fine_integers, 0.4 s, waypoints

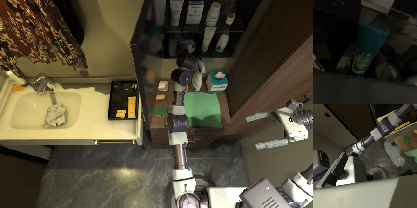R 313 -12 599, -10 86 -50, 97 -3 -25, 104. L 885 244 508, 96 19 -22, 19 -98 0, 47. Camera 116 336 1233, 44 1 -90, 0 -100 -1
31284,-1167,59869,-16628,-13957,-6949,10400,88451,24378,50790,-23577,-2296,-18780,4665

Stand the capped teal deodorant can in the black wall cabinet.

31340,-1187,59857,-16629,-13961,-6952,10400,88520,24429,50742,-23589,-2304,-18765,6182
